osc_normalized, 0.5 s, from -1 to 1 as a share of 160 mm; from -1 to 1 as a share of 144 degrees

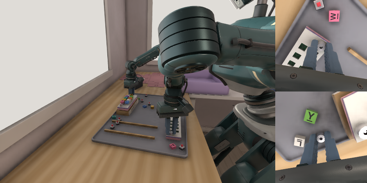R 527 -309 18, -1 1 -100, 36 93 0, 15. L 307 96 41, -1 0 -100, 96 27 0, 15. Base. Camera 376 629 390, 11 -94 -33, -99 -12 0

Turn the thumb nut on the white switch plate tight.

[0.000, 0.000, 0.000, 0.000, 0.000, 0.000, 0.83, 0.002, 0.000, -0.001, -0.001, 0.003, -0.445, 0.84, 0.000, 0.000, 0.000]
